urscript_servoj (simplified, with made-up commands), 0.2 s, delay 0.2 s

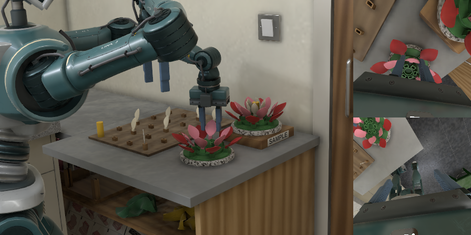R joints 116 45 -86 124 -62 98 -99, 321 -144 1148, 0 0 -100, 0 -100 0, 110. L joints 94 11 -107 67 -83 78 -75, 550 54 940, 3 6 -100, 77 -64 -1, 36. Torso joints 426. Base. Camera -133 -1489 1472, 34 90 -28, 93 -37 -6
right: servoj([2.0274, 0.7866, -1.5036, 2.1565, -1.0806, 1.7075, -1.7245])
right: rq_move(0)
left: servoj([1.6355, 0.1870, -1.8717, 1.1645, -1.4503, 1.3617, -1.3094])
left: rq_move(171)
set_torso([0.426])
set_base([0.000, 0.000, 0.0000])

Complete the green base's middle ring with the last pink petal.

left: servoj([1.6228, 0.1904, -1.8762, 1.1698, -1.4617, 1.3417, -1.3049])
left: rq_move(181)
set_base([0.000, 0.000, -0.0001])
